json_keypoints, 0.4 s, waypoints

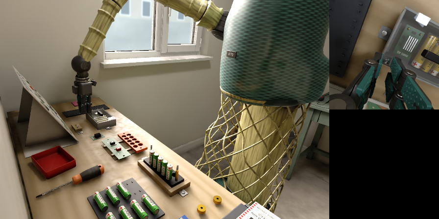R 806 -332 57, 1 -1 -100, -37 93 -1, 17. Base. Camera 872 729 484, -41 -83 -38, -91 42 6
{"arm": {"points": [805.1, -331.3, 177.2, 812.6, -349.0, 57.3, 798.9, -315.0, 57.1]}, "base": [0.0, 0.0, 0.000]}

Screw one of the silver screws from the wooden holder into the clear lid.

{"arm": {"points": [794.9, -323.6, 177.5, 813.5, -327.6, 57.6, 778.3, -319.4, 57.3]}}
